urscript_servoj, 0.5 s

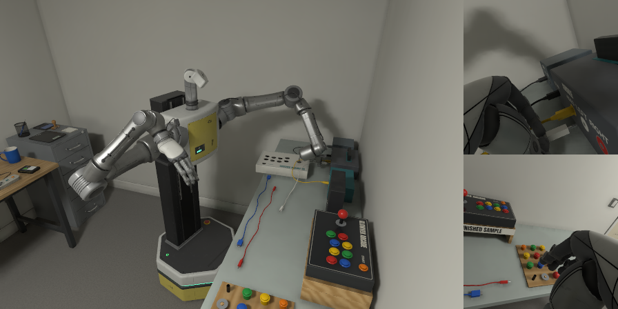R joints 4 84 49 131 -92 101 -121, 381 -381 334, 18 18 -97, 94 -33 12, 104, tips 9 -10 133, 25 112 135, 7 113 135, -11 113 131. L joints 94 61 -125 89 -114 92 -16, 586 516 36, 19 42 -89, 32 -88 -34, 0, tips 18 -42 122, 19 -59 123, 7 -48 73, -11 -45 65. Torso joints 643. Base. Camera 1080 -1024 904, -53 71 -47, 80 60 -1
servoj([0.0630, 1.4586, 0.8544, 2.2949, -1.6114, 1.7581, -2.1140]) # right
rq_move(0) # right
set_thumb([0.009, -0.010, 0.133]) # right
set_index([0.025, 0.112, 0.135]) # right
set_middle([0.007, 0.113, 0.135]) # right
set_ring([-0.011, 0.113, 0.131]) # right
servoj([1.6343, 1.0585, -2.1729, 1.5481, -1.9896, 1.5981, -0.2853]) # left
rq_move(255) # left
set_thumb([0.018, -0.042, 0.122]) # left
set_index([0.019, -0.059, 0.123]) # left
set_middle([0.007, -0.048, 0.073]) # left
set_ring([-0.011, -0.045, 0.065]) # left
set_torso([0.643])
set_base([0.000, 0.000, 0.0000])

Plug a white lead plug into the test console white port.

servoj([1.6261, 1.0526, -2.1751, 1.5443, -1.9997, 1.5888, -0.2813]) # left
set_thumb([0.018, -0.047, 0.120]) # left
set_index([0.019, -0.055, 0.121]) # left
set_middle([0.007, -0.048, 0.070]) # left
set_ring([-0.011, -0.045, 0.063]) # left
set_base([0.000, 0.000, 0.0001])
